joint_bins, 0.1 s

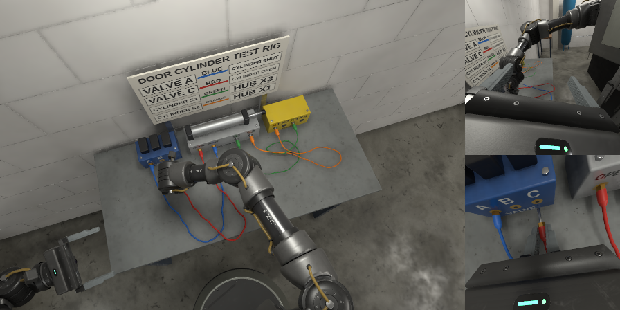R joints 82 14 -112 70 -59 -30 -12, 681 -190 909, 48 -18 -86, -36 -93 0, 13. L joints 64 42 -51 101 -49 46 -136, 488 94 1242, -27 -96 -10, -91 28 -30, 110. Torso joints 842. Base. Camera 247 -160 2052, 28 -20 -94, -62 -79 -1

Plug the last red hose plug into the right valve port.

128 128 128 125 130 129 125 1 128 128 128 128 128 128 128 255 128 128 128 128
